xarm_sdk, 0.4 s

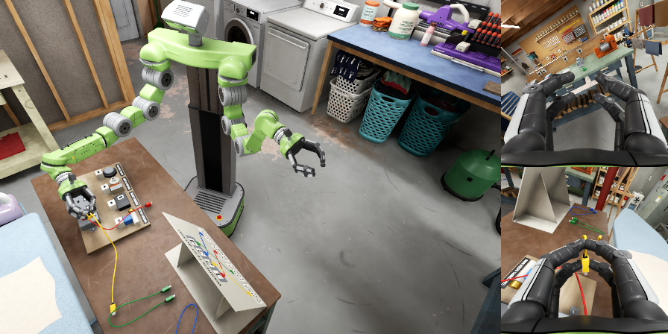R 766 -127 190, 42 83 -37, 90 -34 26, 0, tips 19 -3 147, 18 6 146, -18 12 146, -18 -9 145. L 495 641 460, 54 83 -10, 71 -52 -48, 29, tips 18 23 147, 18 -23 146, -18 -23 146, -18 23 146. Base. Camera 1165 593 1078, -68 -18 -71, -30 95 6
right.set_servo_cartesian([766.0, -127.4, 189.9, 145.5, -63.1, 100.8])
right.set_gripper_position(0)
right.move_thumb(18.9, -3.3, 146.7)
right.move_index(18.4, 5.6, 146.0)
right.move_middle(-18.4, 11.7, 145.9)
right.move_ring(-18.4, -9.3, 145.4)
left.set_servo_cartesian([495.3, 641.4, 459.6, -102.1, -60.8, -22.3])
left.set_gripper_position(198)
left.move_thumb(18.4, 22.8, 146.7)
left.move_index(18.4, -22.6, 146.3)
left.move_middle(-18.4, -22.6, 146.3)
left.move_ring(-18.4, 22.6, 146.2)
base.move(0.0, 0.0, 0.0)

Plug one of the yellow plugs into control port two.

right.set_servo_cartesian([726.8, -217.6, 216.7, 149.2, -68.5, 94.3])
right.move_thumb(17.9, 27.6, 124.9)
right.move_index(18.4, -35.6, 113.4)
right.move_middle(-18.4, -30.0, 115.9)
right.move_ring(-18.4, 31.6, 116.4)
left.set_servo_cartesian([495.1, 641.3, 459.7, -101.9, -60.9, -22.5])
left.set_gripper_position(199)
left.move_thumb(18.4, 23.5, 147.0)
left.move_index(18.4, -22.9, 146.3)
left.move_middle(-18.4, -22.9, 146.3)
left.move_ring(-18.4, 22.9, 146.3)
base.move(-0.1, -0.2, 0.0)
